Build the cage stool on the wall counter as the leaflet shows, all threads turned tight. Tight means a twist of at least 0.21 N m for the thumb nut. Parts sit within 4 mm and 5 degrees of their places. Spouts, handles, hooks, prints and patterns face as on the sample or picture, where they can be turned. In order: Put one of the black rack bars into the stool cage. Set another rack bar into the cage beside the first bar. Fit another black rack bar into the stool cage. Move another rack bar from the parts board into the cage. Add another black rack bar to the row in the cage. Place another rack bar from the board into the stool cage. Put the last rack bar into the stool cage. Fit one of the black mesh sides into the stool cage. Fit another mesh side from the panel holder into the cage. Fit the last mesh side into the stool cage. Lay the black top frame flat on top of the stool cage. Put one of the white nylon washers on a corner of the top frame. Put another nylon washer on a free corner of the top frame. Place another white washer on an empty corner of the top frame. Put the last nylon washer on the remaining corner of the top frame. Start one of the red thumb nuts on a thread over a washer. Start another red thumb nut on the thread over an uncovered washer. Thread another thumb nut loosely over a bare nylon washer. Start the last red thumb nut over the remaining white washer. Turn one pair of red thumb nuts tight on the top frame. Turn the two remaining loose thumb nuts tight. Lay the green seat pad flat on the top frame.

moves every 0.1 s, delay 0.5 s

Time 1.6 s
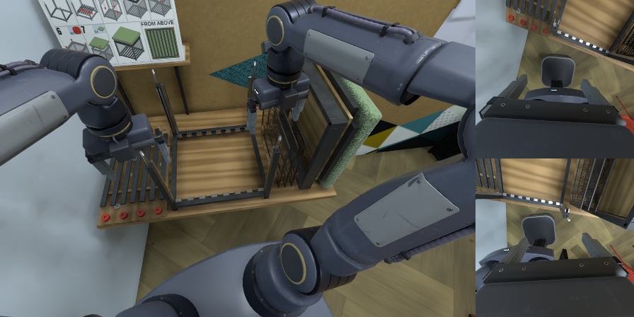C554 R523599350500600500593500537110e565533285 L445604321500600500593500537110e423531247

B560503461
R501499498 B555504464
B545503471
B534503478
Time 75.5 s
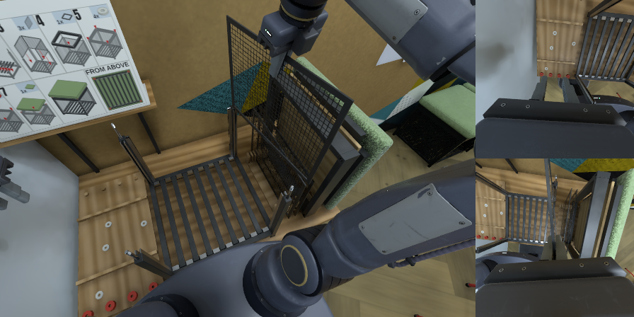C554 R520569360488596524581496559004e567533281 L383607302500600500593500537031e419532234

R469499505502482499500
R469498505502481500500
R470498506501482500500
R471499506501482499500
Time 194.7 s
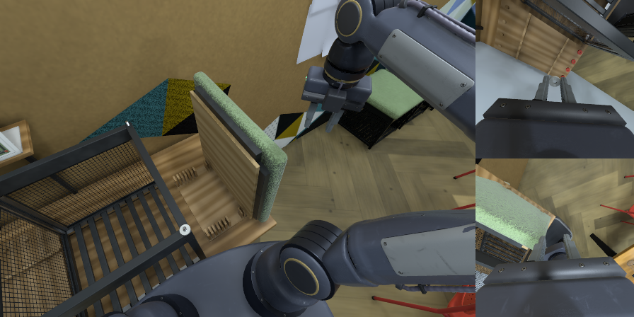C554 R546591340499600503595502469036e578538267 L344614251497600496585500447023e416533230

hold
hold
hold
L500500499
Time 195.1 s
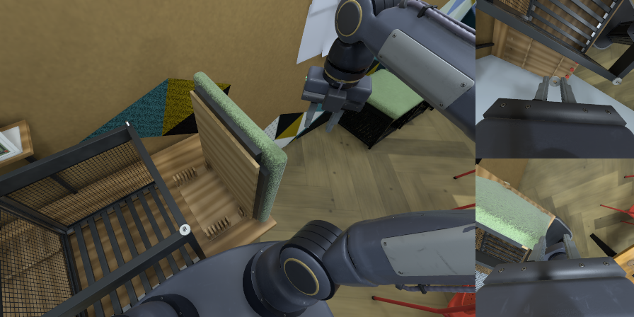C554 R546591340499600503595502469036e578538267 L354606270496600495583500445023e418533227

L499500499
L499501499
hold
L501500499
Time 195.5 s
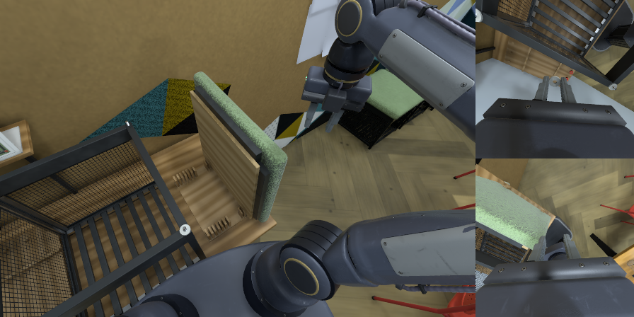C554 R546591340499600503595502469036e578538267 L355605273497600495583500444023e418533228

hold
hold
L512499519500501500500
L524500539500502500500
L530501549500502500500
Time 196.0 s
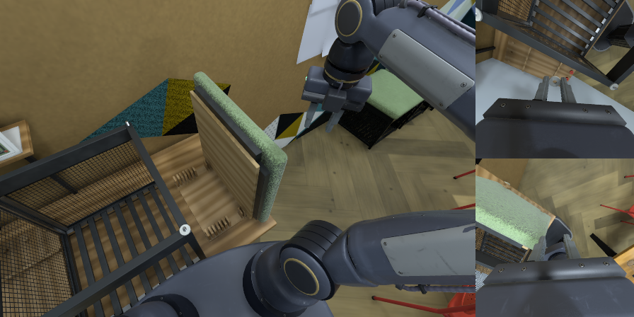C554 R546591340499600503595502469036e578538267 L355606273497600495583500445023e418533228

L530501549500502500500
L530502548
L529502546501502500500
L529502548e505500531
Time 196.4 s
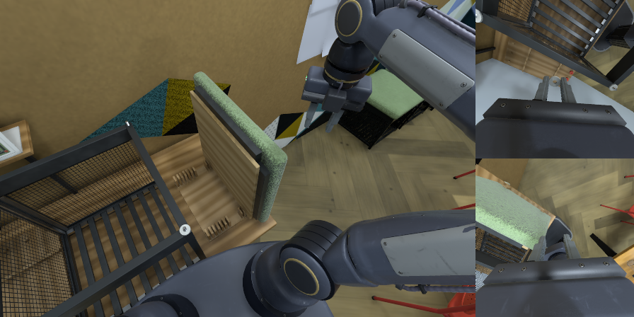C554 R546591340499600503595502469036e579538267 L357606276497600496583500444023e418533229

L528502547501502500500
L529502548
L529502547500502499500
L530501547
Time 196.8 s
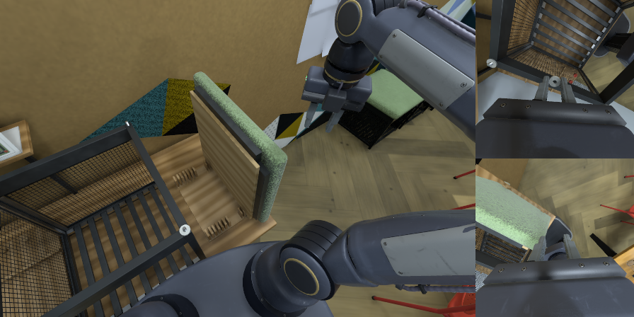C554 R546591340499600503595502469036e578538267 L369606296497600495581500442023e417532237

L529502546500502500500
L528502546
L528502547501501500500
L529502547501502500500
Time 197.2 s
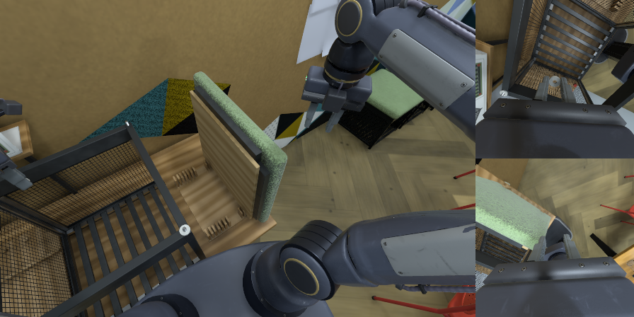C554 R546591340499600503595502469036e578538266 L382607317496600496580500440023e419533251

L529502547
L529502547501502500500
L527503545
L525506541
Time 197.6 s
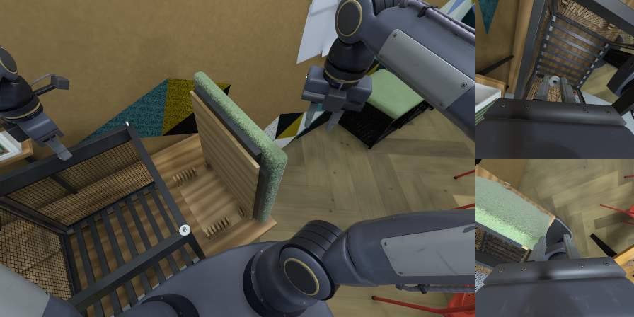C554 R546591340499600503595502469036e578538266 L394608337497600495578500438023e423536268

L519509533500501500500
L515509526
L511508520
L506506510
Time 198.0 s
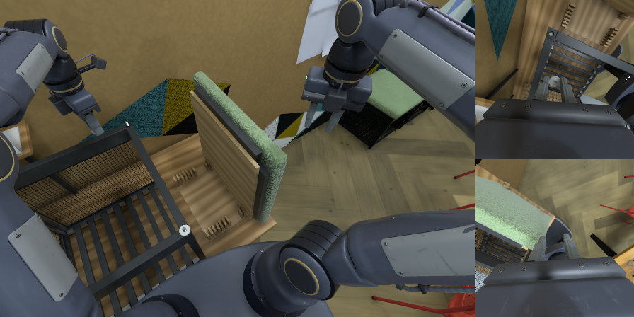C554 R546591339499600503595502469036e578538266 L406609357496600496577500436023e428544284

L502505503501501500500
L500503499
L499501498
L499501498
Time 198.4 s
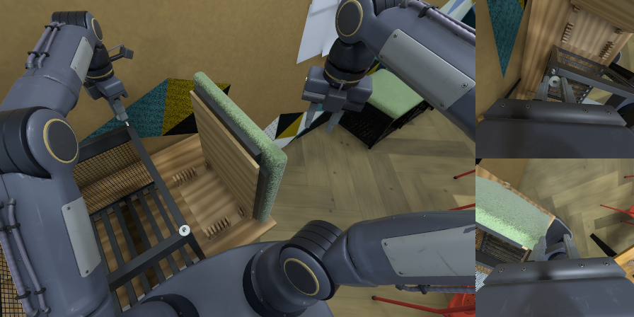C554 R546591339499600503595502469036e578538266 L416613373496600495576500435023e432556298

hold
hold
hold
hold
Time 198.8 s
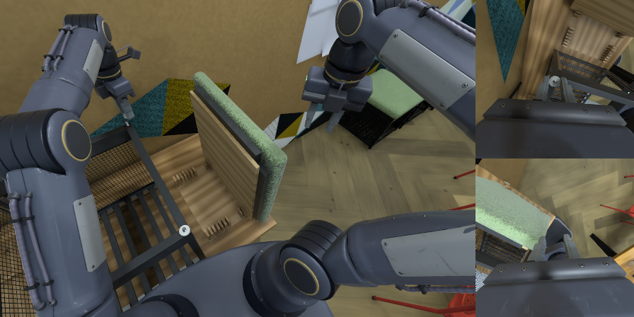C554 R546591339499600503595502469036e578538266 L418615376496600496575500434023e433559301

hold
L500498498
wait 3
L498500497
L497501496
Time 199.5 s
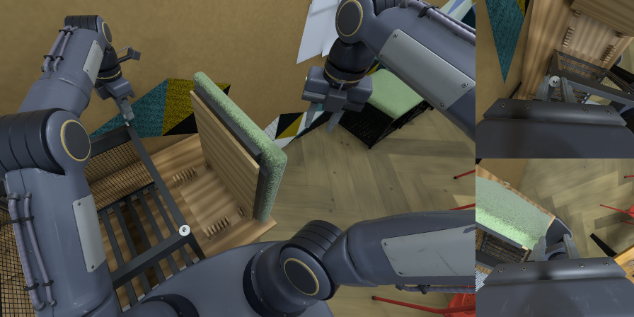C554 R546591339499600503595502469036e578538266 L418616376496600496575500434023e433558301

L496501495
L496501494
L496502494
L497503496
L498504497
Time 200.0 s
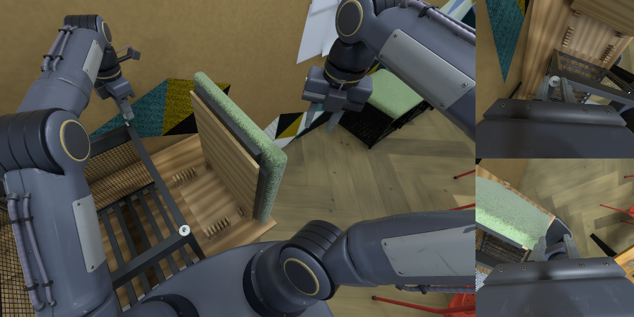C554 R546591339499600503595502469036e578538266 L417615376496600496575500434023e432558300

L499504498
L500504498
L500503499
L500503499
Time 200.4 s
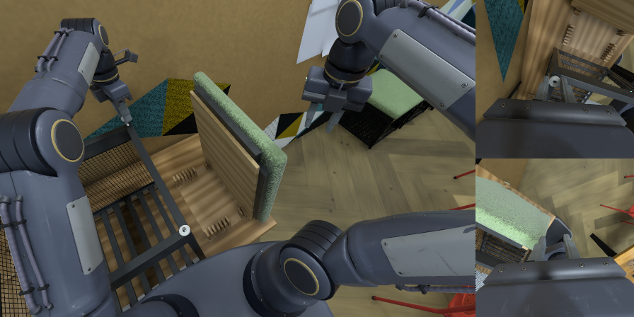C554 R546591339499600503595502469036e578538266 L416616374496600496575500434023e432556299

L500504499
L500505498
L500505498
L500505499
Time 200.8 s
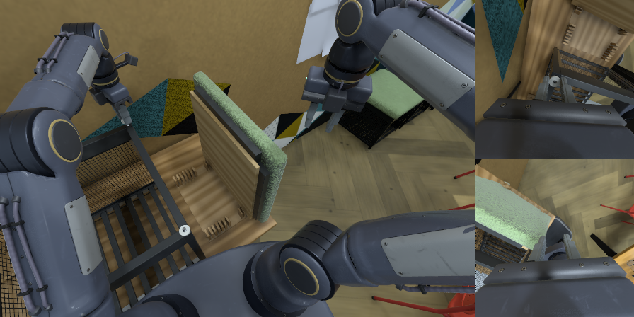C554 R546591339499600503595502469036e578538266 L415619374496600496575500434023e431556299

L499505499e503502503
hold
hold
hold
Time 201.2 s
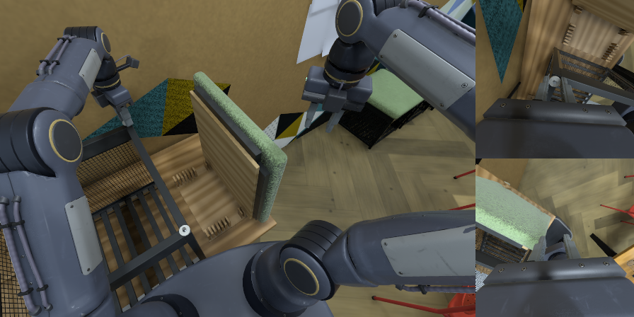C554 R546591339499600503595502469036e578538266 L416620374496600496575500434023e431556299

L500499499500500500513
L500498499
hold
L499496498500499500500
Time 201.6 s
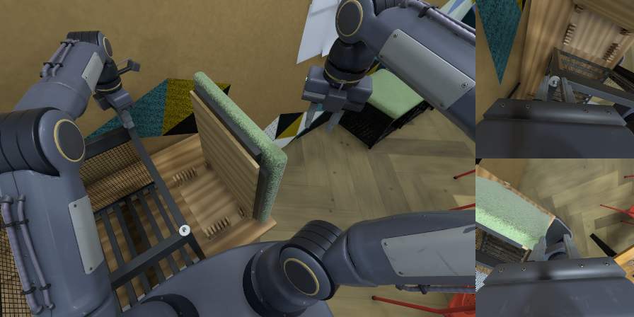C554 R546591339499600503595502469036e578538266 L415623374496600496575500434023e432556299

L497487495500497500500
L493477490501495500500
L486472479501491500500
L479472468501486500500
L472480459501483500500
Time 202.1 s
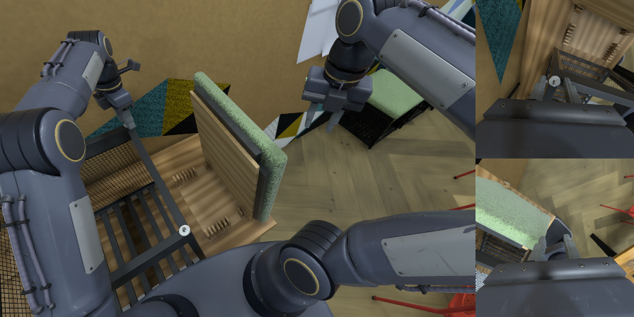C554 R546591339499600503595502469036e578538266 L416622374496600496575500434036e432557299

L469489454501482500500
L469495454500482500500
L468496454500482500500
L468497454501482500500
